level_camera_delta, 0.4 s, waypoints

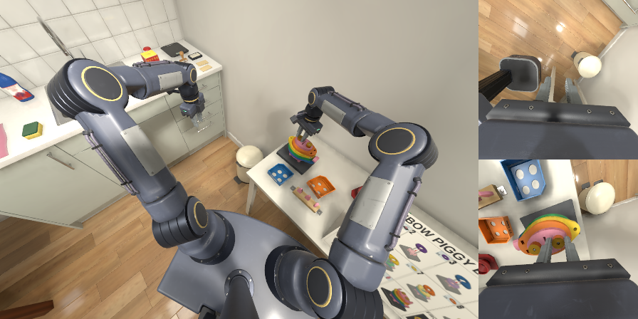R 296 592 497, 0 100 0, -45 0 89, 24. L -190 530 538, 0 100 0, 37 0 93, 29. Base. Camera 749, 0 85 53, 100 0 0

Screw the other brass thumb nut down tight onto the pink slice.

R500500500500611500476 L500500500 B500500500
